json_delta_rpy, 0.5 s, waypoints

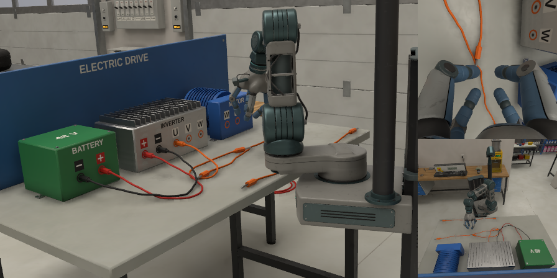R 410 -264 994, 31 -16 -94, 25 -94 24, 42, tips 0 -31 158, 30 0 158, 0 30 158, -30 0 157. Base. Camera -110 1549 1431, 33 -90 -27, -94 -33 -6

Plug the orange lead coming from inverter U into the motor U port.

{"arm": {"position": {"x": 63.5, "y": 55.4, "z": -80.4}, "rotation": {"roll": 9.6, "pitch": 17.5, "yaw": -8.2}, "thumb": {"thumb_x": 0.0, "thumb_y": -0.1, "thumb_z": 0.1}, "index": {"index_x": -0.1, "index_y": 0.0, "index_z": 0.0}, "middle": {"middle_x": 0.0, "middle_y": 0.1, "middle_z": -0.1}, "ring": {"ring_x": -0.1, "ring_y": 0.0, "ring_z": 0.0}}}
